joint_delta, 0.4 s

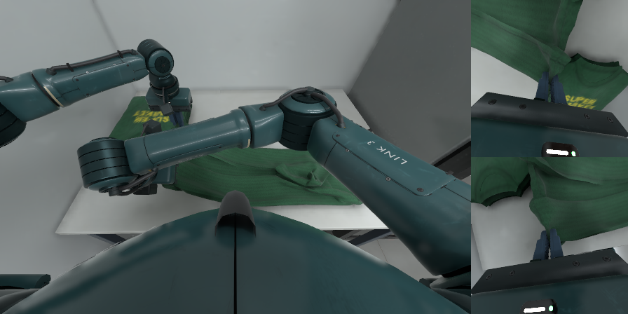R joints 81 -19 -94 92 -126 98 109, 345 181 966, 47 2 -88, 0 -100 -2, 6. L joints 84 36 -87 86 81 -87 50, 539 183 967, 8 2 -100, 0 100 2, 7. Torso joints 429. Base. Head 0 52. Camera 104 0 1350, 61 0 -79, 0 -100 0

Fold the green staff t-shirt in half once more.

R536500560512525522494501 L546498515503515433498499 B500500500 E500500
